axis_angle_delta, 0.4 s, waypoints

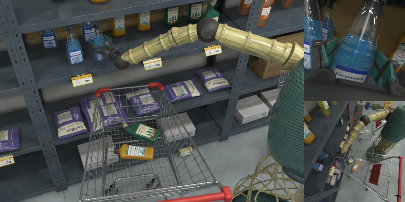R 1192 -161 600, 89 -45 0, -45 -89 0, 86. Camera 270 1186 1677, 29 -66 -69, -91 -41 1

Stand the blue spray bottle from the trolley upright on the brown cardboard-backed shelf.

gripper: 10.6
